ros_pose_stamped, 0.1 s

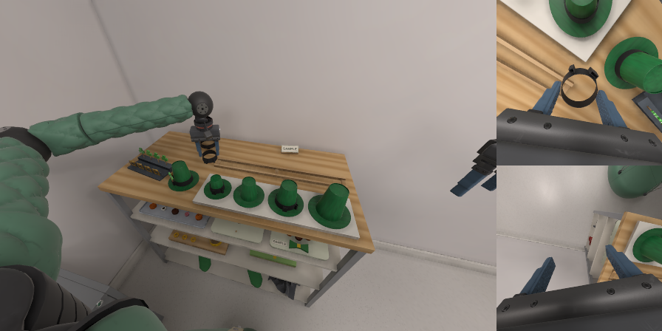R 551 -454 216, 0 0 -100, -42 91 0, 89. L 669 331 105, 0 1 -100, -38 93 1, 62. Base. Head 14 39. Camera 142 20 521, 75 19 -64, 25 -97 0
right_pose: {position: {x: 0.5508, y: -0.4539, z: 0.2163}, orientation: {x: 0.216, y: -0.976, z: 0.000, w: 0.001}}
right_gripper: {position: 0.0892}
left_pose: {position: {x: 0.6689, y: 0.3306, z: 0.1047}, orientation: {x: -0.191, y: 0.982, z: 0.005, w: 0.002}}
left_gripper: {position: 0.0622}
base: {forward: 0.0000, left: 0.0000, turn_left: 0.000}
head: {pan: 0.249, tilt: 0.687}

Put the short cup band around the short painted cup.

right_pose: {position: {x: 0.5510, y: -0.4542, z: 0.2161}, orientation: {x: 0.216, y: -0.976, z: -0.001, w: 0.001}}
left_pose: {position: {x: 0.6429, y: 0.2826, z: 0.1225}, orientation: {x: -0.195, y: 0.981, z: 0.005, w: -0.003}}
left_gripper: {position: 0.0612}
head: {pan: 0.251, tilt: 0.688}
